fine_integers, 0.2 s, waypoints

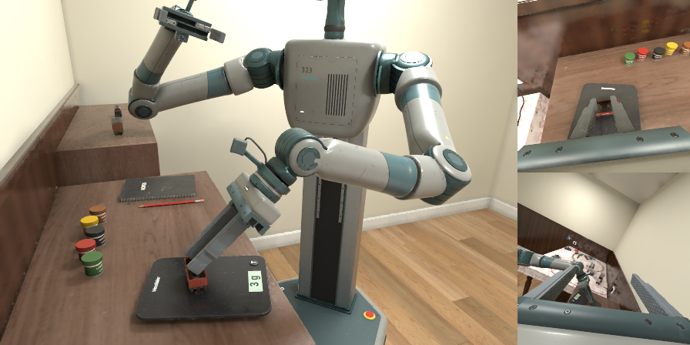R 500 -218 449, 72 69 -7, 68 -66 32, 128. L 822 -15 69, 48 -54 -69, -75 -67 0, 32. Camera 1275 323 436, -85 -40 -35, -43 90 0
50035,-21762,44916,-18000,-10959,-19075,12800,82211,-1468,6929,23979,-10710,10193,3181

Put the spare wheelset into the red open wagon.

50019,-21739,44912,-18001,-10970,-19084,12800,81361,-476,10494,23982,-10712,10184,3581
